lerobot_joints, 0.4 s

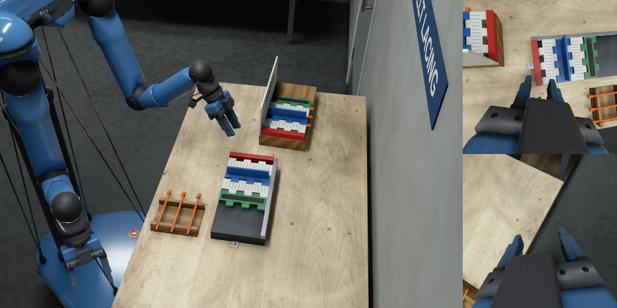R joints 45 -2 127 0 -95 0, 376 -512 965, 36 -35 -87, -71 -71 0, 73. L joints -10 12 120 -1 -102 1, 556 135 1014, 50 -8 -86, -16 -99 0, 34. Torso joints 705. Base. Camera 955 -1142 2150, -22 70 -68, 95 30 -1
{"right_j1.pos": 45.2, "right_j2.pos": -1.6, "right_j3.pos": 126.9, "right_j4.pos": 0.3, "right_j5.pos": -95.3, "right_j6.pos": -0.2, "right_grip.pos": 78, "left_j1.pos": -9.9, "left_j2.pos": 11.8, "left_j3.pos": 120.3, "left_j4.pos": -0.6, "left_j5.pos": -101.9, "left_j6.pos": 0.5, "left_grip.pos": 36, "t1.pos": 704.6, "forward.pos": 0.0, "left.pos": 0.0, "turn_left.pos": 0.0}

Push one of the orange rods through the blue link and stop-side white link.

{"right_j1.pos": 44.9, "right_j2.pos": -1.7, "right_j3.pos": 127.1, "right_j4.pos": 0.0, "right_j5.pos": -95.4, "right_j6.pos": 0.0, "right_grip.pos": 78, "left_j1.pos": -9.6, "left_j2.pos": 11.7, "left_j3.pos": 120.3, "left_j4.pos": -0.3, "left_j5.pos": -101.8, "left_j6.pos": 0.4, "left_grip.pos": 36, "t1.pos": 704.6, "forward.pos": -14.3, "left.pos": -6.0, "turn_left.pos": -7.7}
